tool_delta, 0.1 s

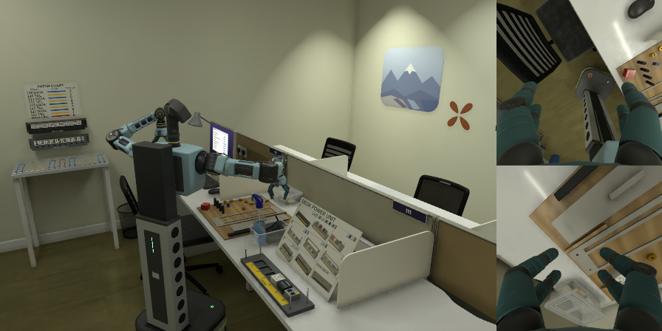R 160 781 2004, 2 99 13, -98 -1 18, 56, tips 18 -36 131, 19 36 131, -19 36 131, -19 -36 131. L -541 546 2246, 0 100 0, 98 0 -17, 112, tips 19 66 131, 19 -66 131, -19 -66 131, -19 66 131. Base. Camera 1672, -1 28 96, 100 2 0

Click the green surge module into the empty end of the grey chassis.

R501500500500500500501t500500500i500500500m500499500r500501500 L499500500500500500500 B505506543
